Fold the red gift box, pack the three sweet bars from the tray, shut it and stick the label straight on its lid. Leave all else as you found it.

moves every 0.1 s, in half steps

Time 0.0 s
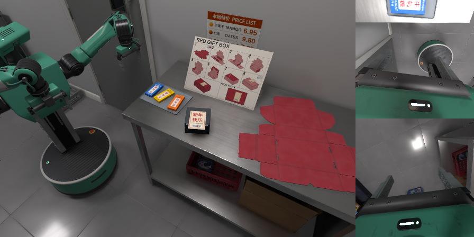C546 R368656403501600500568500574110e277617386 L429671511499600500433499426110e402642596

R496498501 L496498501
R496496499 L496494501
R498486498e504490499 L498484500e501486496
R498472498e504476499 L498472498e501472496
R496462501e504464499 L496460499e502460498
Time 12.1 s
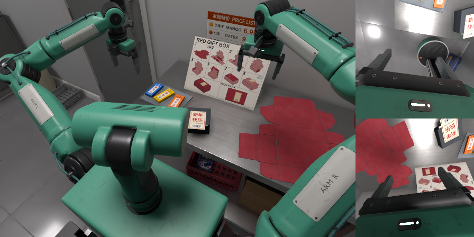C546 R564618407505598517410497543110e591578310 L441630441500600499584499445110e361600400

R553514556531472481500e516514497
R560510561532468477500e518516496
R563506564534462470500e520516496
R566502568535456464500e520518496
R568496567536452457500e521520493
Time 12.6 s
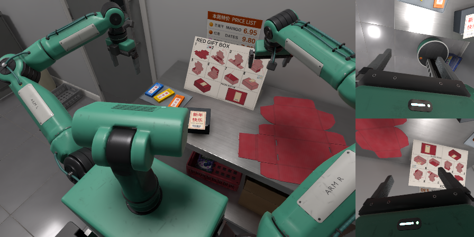C546 R580621425517586548402512513110e595582308 L441630441500600499584499445110e361600400

R565492566536448449500e523522493
R560488561535446443500e525524491
R553484556535442435500e525524491
R542482550534438429500e526526488
R527484541531436424500e524526489
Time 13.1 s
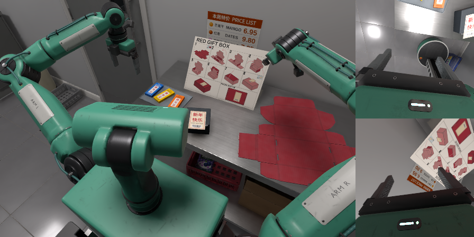C546 R595618441521554582426563477110e602587305 L441630441500600499584499445110e361600400

R511488530529434418500e524526489
R490492521529434416500e522526489
R470496511529432416500e519524494
R449500501529432418500
R437500493532432420500
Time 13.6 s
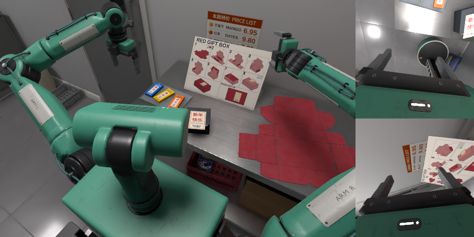C546 R592616447497524597500597476110e607593302 L441630441500600499584499445110e361601400

R441504482534434419500
R461512472535436417500
R486526464533440417500
R505542458528446420500
R518556451522448424500e516530499
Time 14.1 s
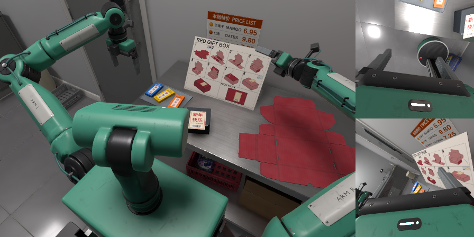C546 R582622440452516586573561529110e610597301 L441630441500600499584499445110e361601400

R527572445517450427500e518534498
R536584439510452430500e516530499
R543592433505452436500e512526499
R550594428500454441500e512526499
R555594425494456446500e510524500
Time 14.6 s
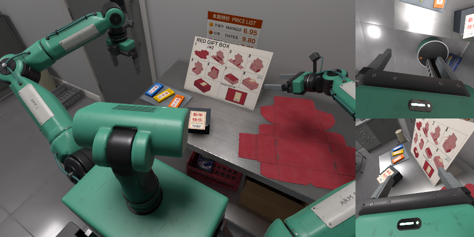C546 R592646424436545562573508568110e615605298 L441630441500600499584499445110e361601400

R561588421491458451500e508520500
R565582421488460455500e508520500
R565576423485464460500e507520503
R564566425484468465500e507518503
R561556430483470471500e505516503
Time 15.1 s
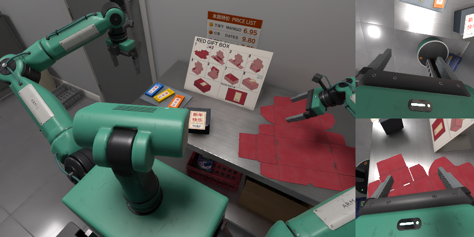C546 R610667404443575534544492590110e617610296 L441630441500600499584499445110e361601400

R554544435483474477500e503514505
R547538443484480481500e502512508
R539528453486484485500e501510504
R530518461489486488500e501510504
R522512471492490491500
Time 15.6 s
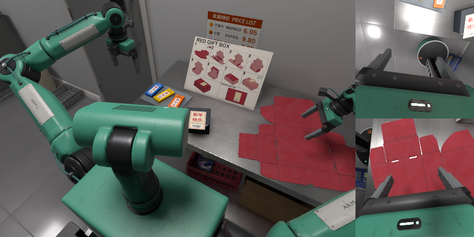C546 R621677391452586515527498596110e619612296 L441630441500600499584499445110e361601400

R513508483
R505502493500498498500
hold
hold
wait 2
R497496497
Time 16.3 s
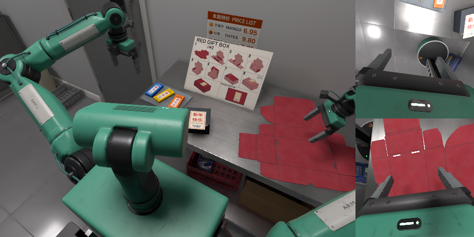C546 R624678388454588511523500597110e619612295 L441630441500600499584499445110e361601400

hold
hold
R499498496
hold
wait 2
L504498499502502500500
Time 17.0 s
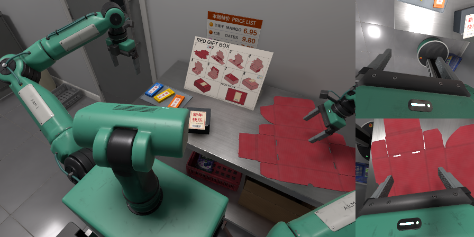C546 R624678388454588511523500597110e619612295 L441630441500600499583499445110e361601400

L511496502506504499500
L519496502510504498500
L528494504513506495500e512482499
L532492505515510495500e514478499
L539490508520512496500e516476501
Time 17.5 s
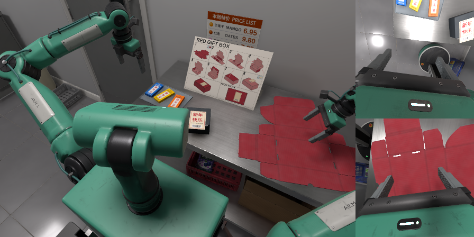C546 R624678388454588511523500597110e619612295 L448629443503599510580503440110e363598400

L547490508523514493500e521474502
L555488509525518493500e522472499
L563484509529522492500e526468498
L571480507531524491500e528466498
L576478502533528493500e530464498
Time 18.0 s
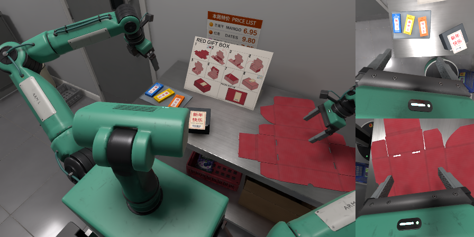C546 R624678388454588511523500597110e619612295 L462626446512594531569514429110e368590399

L585476498535532492500e534462495
L592474490539538492500e535462492
L599470483539542492500e537460492
L607468473541548491500e541458491
L614470461543552491500e545458490
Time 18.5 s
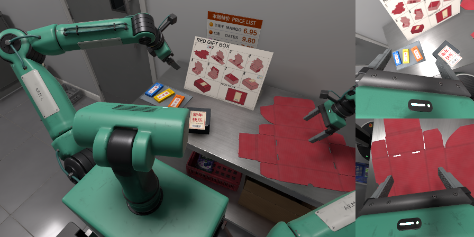C546 R624678388454588511523500597110e619612295 L491618443537575555539541418110e378579397

L618472448545556492500e549458489
L625472436546560494500e556460492
L632474420548566494500e562464495
L637478405549572491500e567468500
L633484394547574492500e571476507
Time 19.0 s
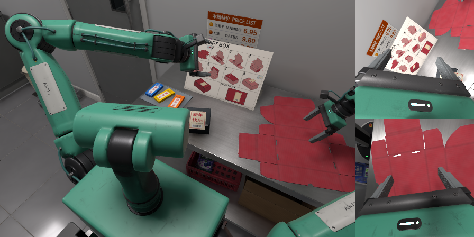C546 R624678388454588511523500597110e619612295 L526612423573548549496574433110e393568394

L621492386543574493500e573486515
L608498385541572493500e574496521
L594506384536568494500e573504527
L580516378532568495500e574510531
L566526371530568496500e574516531
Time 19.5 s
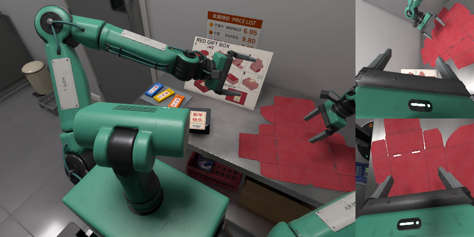C546 R624678388454588511523500597110e619612295 L554614392593535508468592476110e412566398

L551538366531570500500e575522533
L534548364531572501500e575526533
L518558367529572504500
L503568372530570506500
L488576378530570508500e576538529
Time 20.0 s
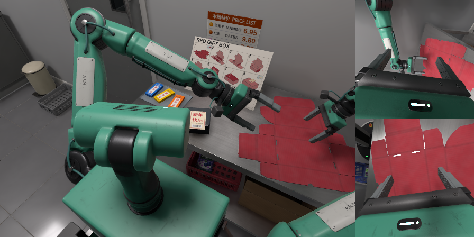C546 R624678388454588511523500597110e619612295 L561630356580544460464590526110e432571404

L476582389531568510500e575544527
L468586407533566511500e575546525
L463588422535562509500e574548521
L459588435539560508500e572550519
L461586451538556506500e571552515
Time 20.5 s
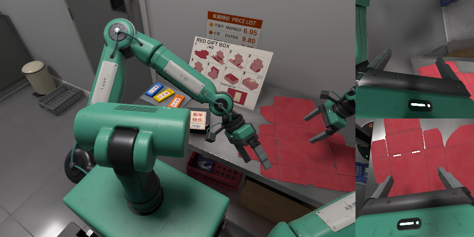C546 R624678388454588511523500597110e619612295 L552655334543568441484570569110e451581409

L466584466540552506500e568554512
L473578477542548503500e566558510
L483572487543544499500e563558507
L493566497542538495500e560556503
L503558503541534493500e558558502
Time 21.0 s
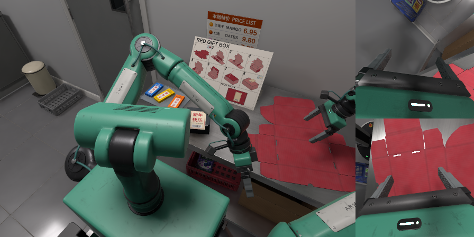C546 R624678388454588511523500597110e619612295 L548675330521589458517539591110e468595411

L512548508541530491500e555558498
L521540512540524487500e550554495
L529530512539518483500e546554494
L537520510537516482500e545554492
L541512510533512481500e541554491
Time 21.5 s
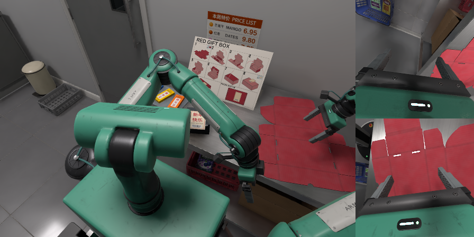C546 R624678388454588511523500597110e619612295 L555684333525596485537505593110e482609409

L542504507530508479500e537548490
L544496505528506478500e534548489
L544490505526502476500e532544487
L542486505524500477500e530546487
L539480502522498477500e526542488
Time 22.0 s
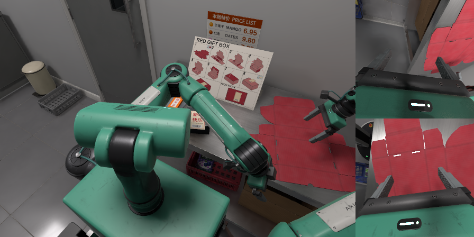C546 R624678388454588511523500597110e619612295 L568682335545589509539471587110e491621406

L537478500518496478500e524538487
L533476501516496478500e522538487
L529476502514494479500e518536490
L525476501510494481500e514528491
L520476500509494484500e512524491
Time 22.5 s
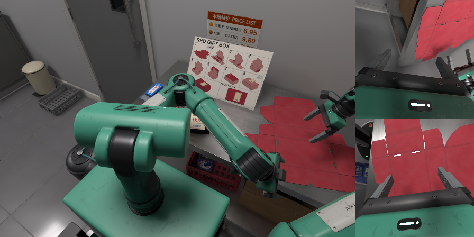C546 R624678388454588511523500597110e619612295 L577677335559577522529454584110e496630402

L516478501507494486500e510520492
L512480499506496489500e509522494
L510484500504496489500e507518494
L506486501504496491500e505510495
L502490500503498493500e503512497
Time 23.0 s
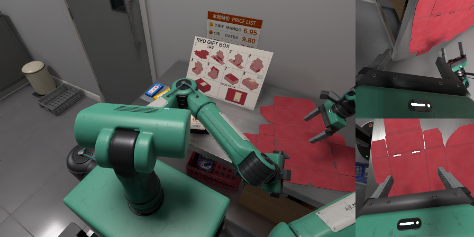C546 R624678388454588511523500597110e619612295 L581673335565570528521448583110e499634400

L502492500
hold
hold
L496498499
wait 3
L496496499
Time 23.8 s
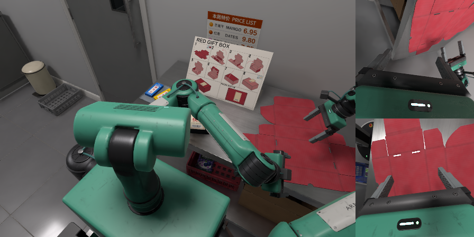C546 R624678388454588511523500597110e619612295 L581672335566570528520447583110e499635400

hold
hold
L496498499
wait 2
R497536497500500498460e511542502 L501520496506498499460
R499572494500500498460e520572496 L506544490510498498460
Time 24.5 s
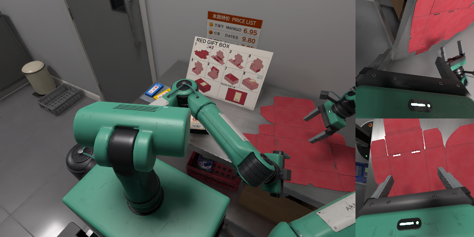C546 R624681388455588511523500597099e620614295 L581673335566569530520446582097e500635400

R502588491498502500460e516570501 L512556487512500497460
R503580493500502500460 L510554488511500496474
R497572497500500500460 L506552489511500496500
R495562497500500500460 L506550490512500497500
R496546499500500498472 L508552488512500497500
